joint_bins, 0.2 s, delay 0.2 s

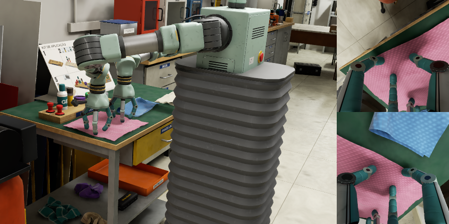R joints 71 3 -96 83 -137 97 52, 452 63 817, -1 0 -100, -100 0 1, 58, tips 0 -50 147, 28 15 147, -26 14 147. L joints 79 46 -107 105 -128 81 40, 451 243 817, 0 0 -100, 100 0 0, 57, tips 0 49 146, 27 -14 146, -27 -14 147. Torso joints 403. Base. Camera -470 1428 1382, 44 -85 -31, -88 -48 6

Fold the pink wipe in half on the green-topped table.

128 128 128 128 128 128 128 95 128 130 128 128 128 128 128 128 128 128 128 128 128 128 128 128 96 128 126 128 128 128 128 128 128 128 128 128 128 128
